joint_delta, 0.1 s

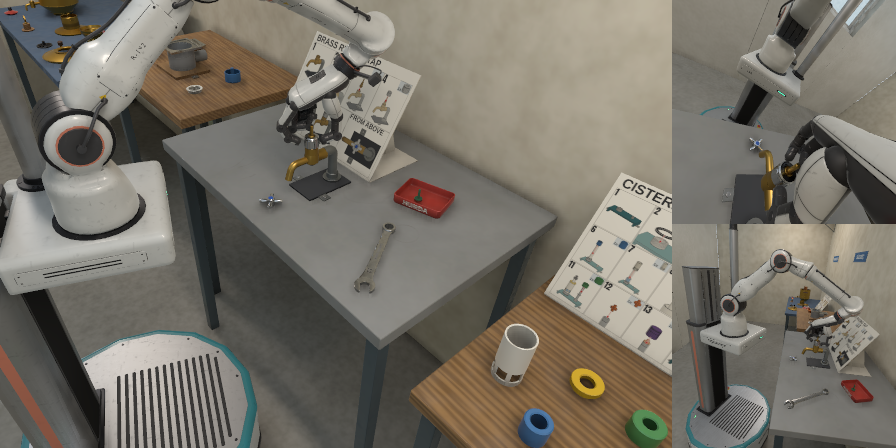R joints -13 40 79 -27 120 158, 537 148 970, -3 1 -100, -99 16 4, 27, tips 23 31 155, 24 99 157, 9 61 100, -14 58 85, -31 56 78. Torso joints 561. Base. Camera 223 -875 1570, 28 73 -62, 94 -33 4

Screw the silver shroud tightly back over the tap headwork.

R454502494380532345498t501502500i500500500m499501504r500499506l501500504 B500500500
